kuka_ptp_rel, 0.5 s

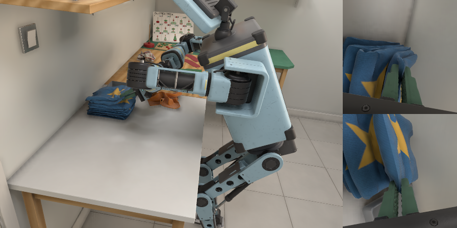R joints 108 51 -102 128 7 -59 7, 550 -145 115, 83 29 -48, 50 -1 87, 7. L joints 120 3 -112 105 31 -99 26, 548 -6 114, 85 18 -49, 50 0 87, 7. Torso joints 371. Base. Camera 185 1123 691, 9 -87 -49, -98 -15 9

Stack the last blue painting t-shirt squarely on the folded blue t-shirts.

R: PTP_REL {A1 -1.16, A2 0.15, A3 -0.06, A4 0.27, A5 -1.89, A6 -0.19, A7 0.71}
R: GRIP(4.7)
L: PTP_REL {A1 -0.50, A2 -0.13, A3 -0.69, A4 0.35, A5 -1.09, A6 -0.55, A7 0.81}
L: GRIP(4.3)
